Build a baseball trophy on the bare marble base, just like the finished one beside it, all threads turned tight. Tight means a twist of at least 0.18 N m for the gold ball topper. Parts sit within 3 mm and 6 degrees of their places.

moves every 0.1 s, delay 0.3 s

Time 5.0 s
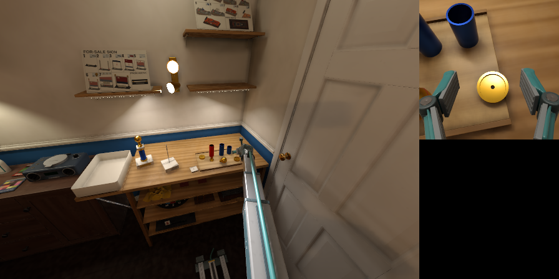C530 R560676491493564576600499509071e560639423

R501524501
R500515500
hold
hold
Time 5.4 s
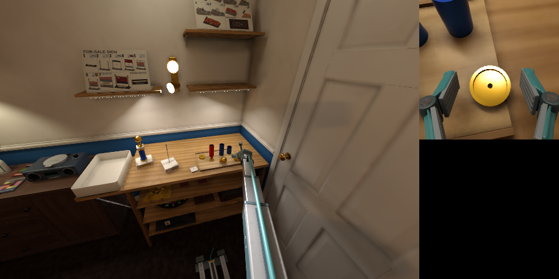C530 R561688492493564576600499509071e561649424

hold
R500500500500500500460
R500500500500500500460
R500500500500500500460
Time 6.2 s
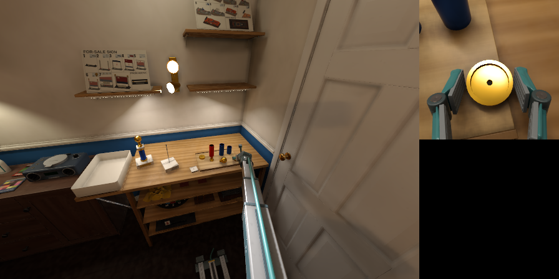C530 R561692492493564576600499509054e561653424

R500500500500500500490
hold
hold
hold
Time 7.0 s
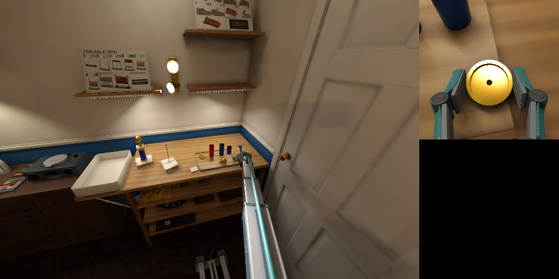C530 R561692492493564576600499509053e561653424

hold
R500490500
R498479499
R490464496500499500500
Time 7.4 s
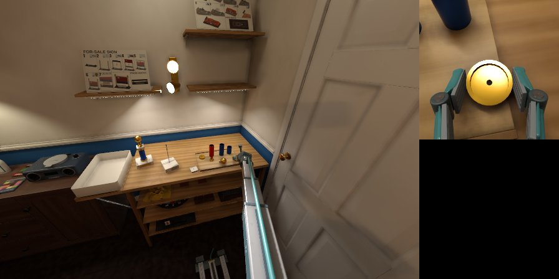C530 R561692492493564576600499509053e561653424

R479455492500498500500
R465452488500496500500
R454454484500494500500
R447458481500493500500
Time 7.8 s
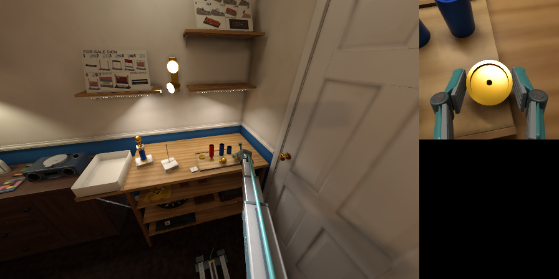C530 R559685492493564576600499510053e560648424

R443463480500492501500
R440466479500492501500
R438469480500492501500
R437471479500492500500
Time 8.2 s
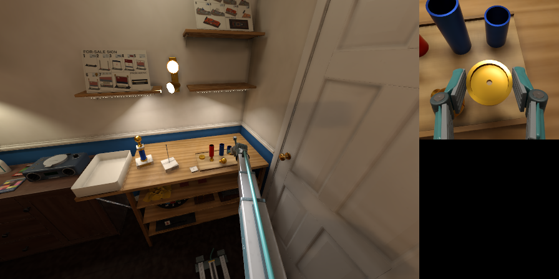C530 R545670487489564576599499516053e551635420

R436473480500491500500
R436474480500491500500
R436476480500491500500
R435476480500491500500
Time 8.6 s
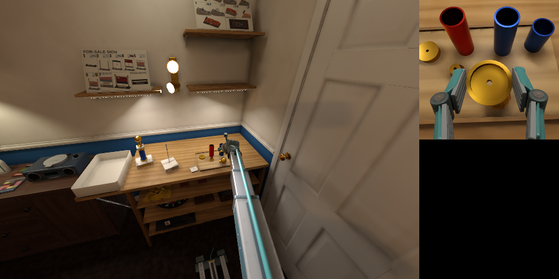C530 R525660480482564574597500524053e537626414

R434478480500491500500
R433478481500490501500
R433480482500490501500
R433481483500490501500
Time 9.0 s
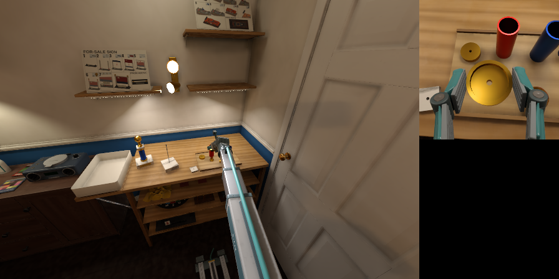C530 R504652474475565572594499534053e522619409

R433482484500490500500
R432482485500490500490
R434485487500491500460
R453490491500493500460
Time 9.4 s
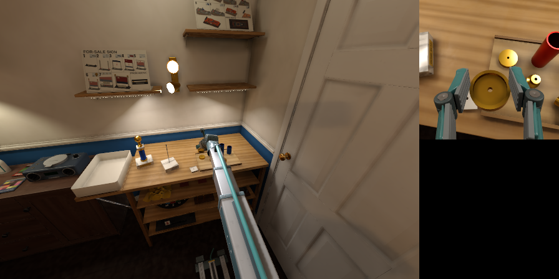C530 R482645468467564569590500544044e508613405

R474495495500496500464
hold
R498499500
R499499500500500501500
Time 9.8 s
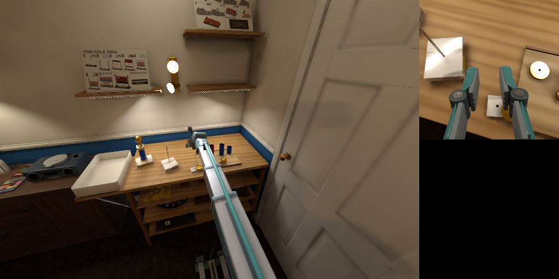C530 R463641464461565566586499552018e493608403

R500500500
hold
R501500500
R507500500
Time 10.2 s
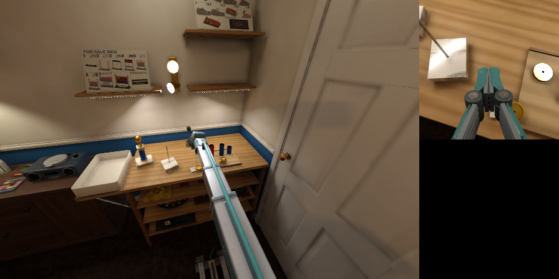C530 R461640464460565565585500552000e491608403

R516500499500501500510
R527505497500503500500
R535511495500504500539
R534525494500504501500
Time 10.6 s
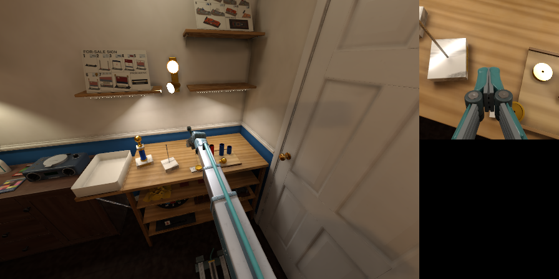C530 R463640464460564565585500552000e492608403

R527539494500502502540
R519552496500502502540
R514559499499502502529
R512561501499502503500
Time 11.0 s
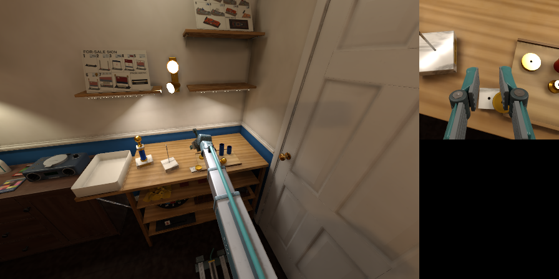C530 R473645462462564567587501549031e499611401

R512558503499502503500
R511548503499503503500
R509536503
R506523502499502501500
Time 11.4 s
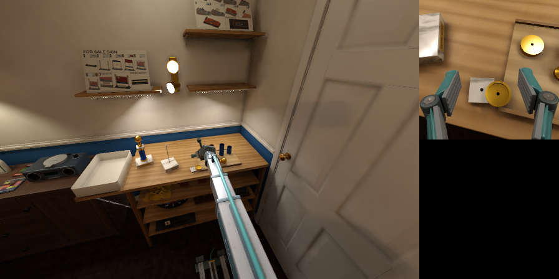C530 R477664462461563567588504547067e504626399

R504513501499501501500
R502506501
R501503500
hold
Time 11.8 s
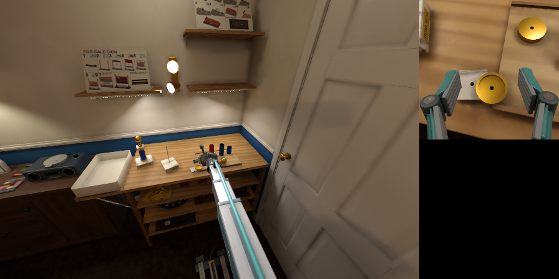C530 R480675463462563568589506545067e507638400

hold
hold
R499507502
R497515503500500501500
R496526504499500502500
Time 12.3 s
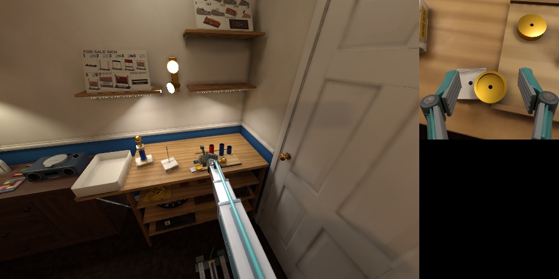C530 R481676463461563567589507545067e508640400

R496533504
R497533503
R497528501
R498519500
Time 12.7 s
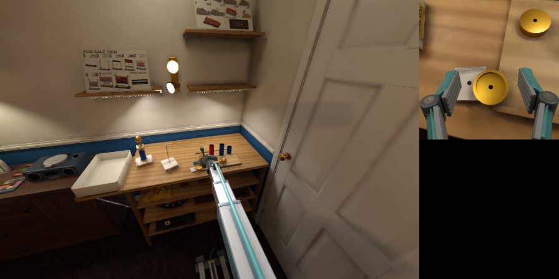C530 R480682464461563567589508545067e507643401

R499512499
hold
hold
hold
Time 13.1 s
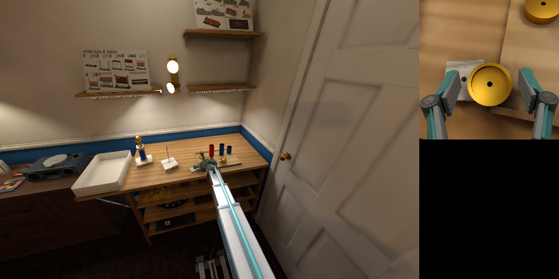C530 R479690464460563567589509545067e507651402

R500500500500500500460
R500500500500500500460
R500500500500500500460
hold
R500500500500500500460
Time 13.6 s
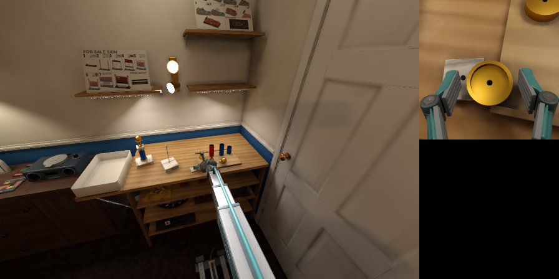C530 R479691464460563567589509545067e507652402

R500500500500500500490
R500500500500500500490
R500500500500500500490
hold
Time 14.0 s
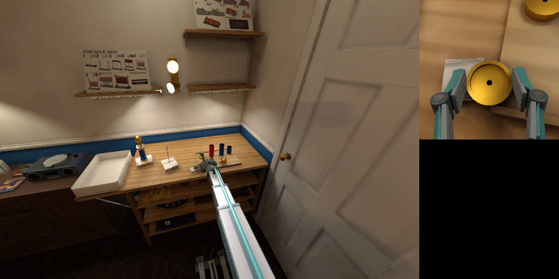C530 R479691464460563567589509545053e507652402

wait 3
R500490500
R500478500
R499460500
R497446500500499499500
R491437500501499498500
R485433499501498498500
R475434497501497498500
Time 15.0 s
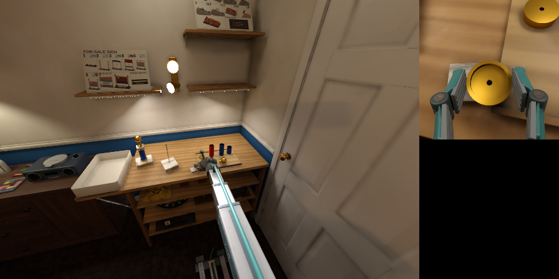C530 R479686464460563567589509545053e507647402

R467437496501495498500
R457443495501494498500
R450450494501493498500
R443457494501492498500
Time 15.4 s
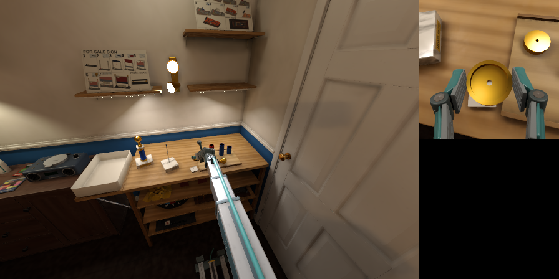C530 R475665464461563566588506546053e503629402

R438463495501492498500
R434470497501491498500
R433476500501492498500
R436483503501492498500
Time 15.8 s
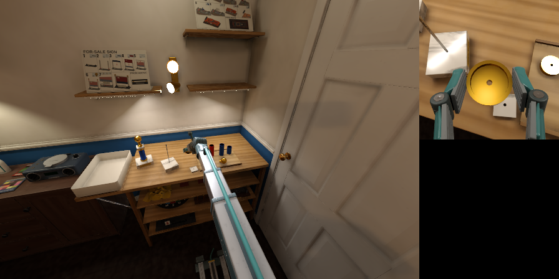C530 R460647462458564564585504553053e491614402

R442489506501493499500
R456495506
R470499506501497500500
R483500504
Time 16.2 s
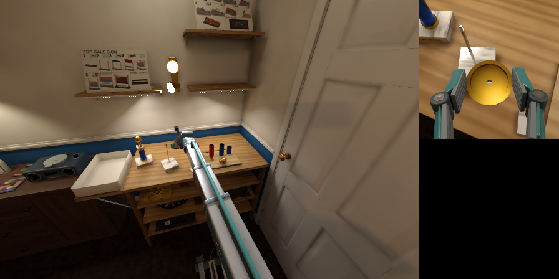C530 R438639462454565561580501560053e474606405

R491500503500499500500
hold
hold
hold
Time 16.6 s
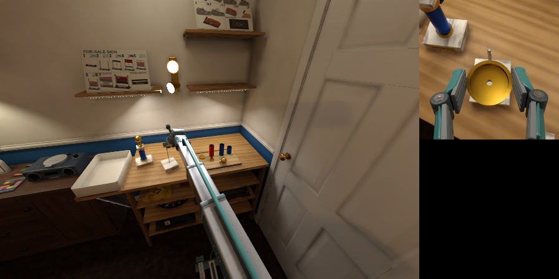C530 R426638464451564559577500564053e465605408

hold
R497500505
R493501510
R488501517
R485501521
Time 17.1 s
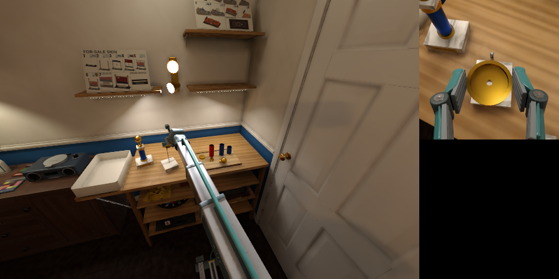C530 R425638464451565559577500564053e464605409

R485502522
R487503519
R491504513
R494504508
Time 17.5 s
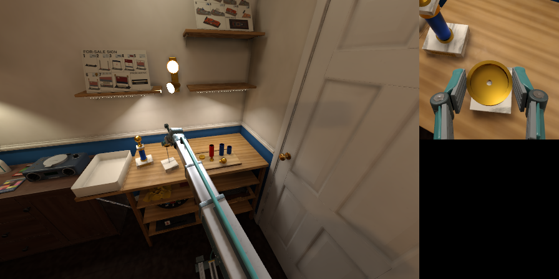C530 R422638469451565559577500564053e461605413

R497505504
R499505502
R500506501
R500506500
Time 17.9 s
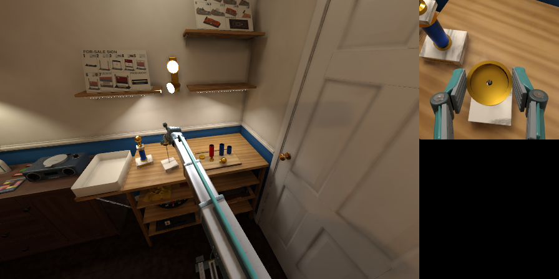C530 R419639474451565559577500564053e458606418

hold
hold
hold
hold
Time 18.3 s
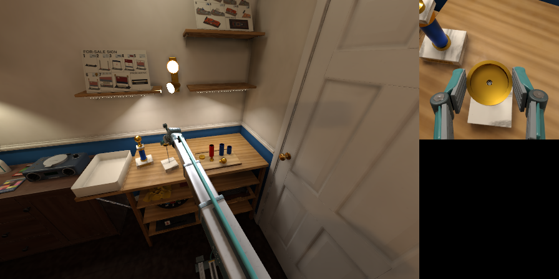C530 R419641474451565559577500564053e457608419

R500509500
R500519500
R500531500
R500539500
R501545500
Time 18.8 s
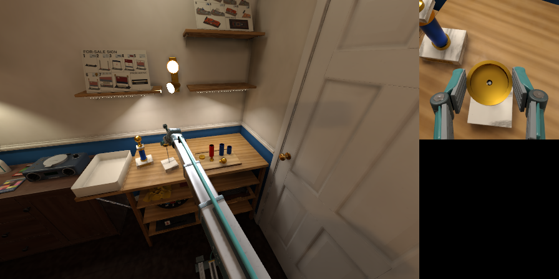C530 R419642474451565559577500564053e457609419

R501548500
R500549500
R500549499
R500549499
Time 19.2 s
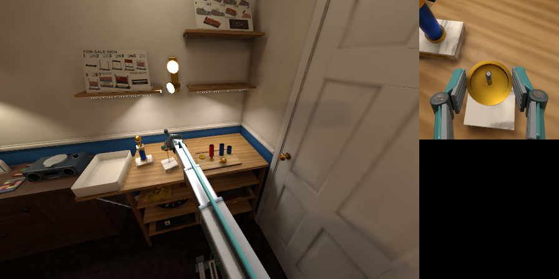C530 R418653474451564559577500564053e457619419

R500548499
R500544500
R500539500
R500529500
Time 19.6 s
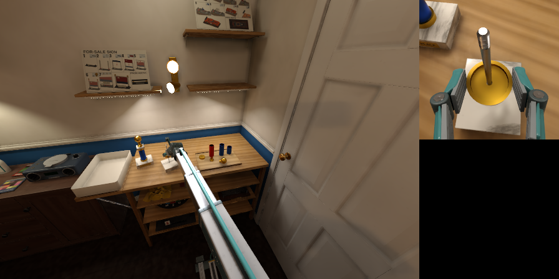C530 R419669474451564559577500564053e458633418

R500521500
hold
hold
hold
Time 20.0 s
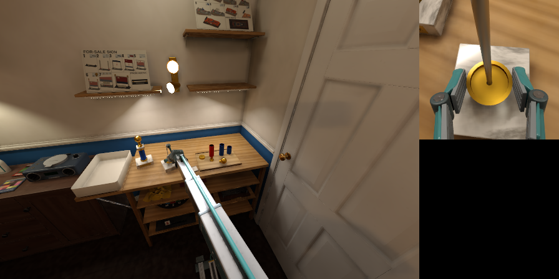C530 R419682474451564559577500564053e457644418

hold
R501501500500500500514
hold
hold
R500500500
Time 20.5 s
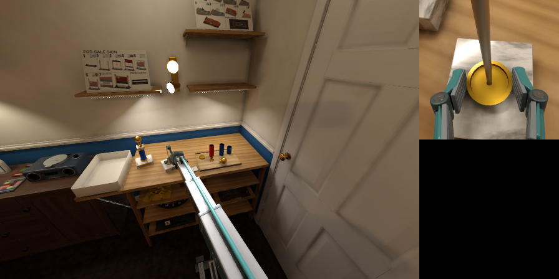C530 R419685474451564559577500564053e457647418

hold
hold
hold
hold
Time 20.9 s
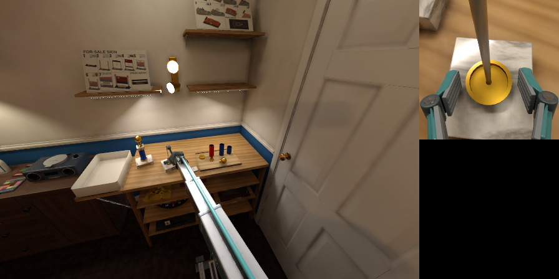C530 R419685474451564559577500564067e458647418

R506495493
R514489486
R528481480500501500500
R541475480500502499500
R553472488500504499500
R561472498500506499500
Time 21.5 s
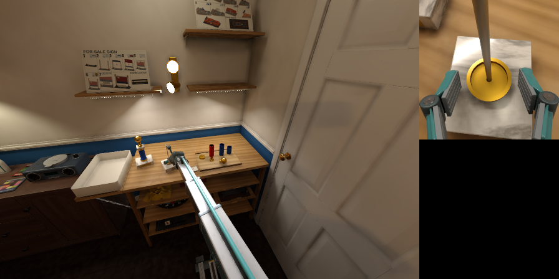C530 R420684472451564559577500564067e459646417

R566474508500508499500
R567475516500509499497
R567476521500509499500
R567479524499509499496
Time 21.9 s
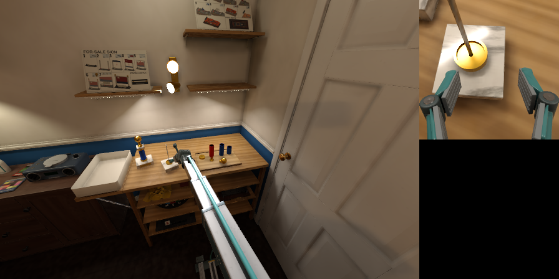C530 R435676468454565561579499561067e471638410

R567480526499509499500
R567481528499509499500
R566482529500509499500
R566482531500509500497
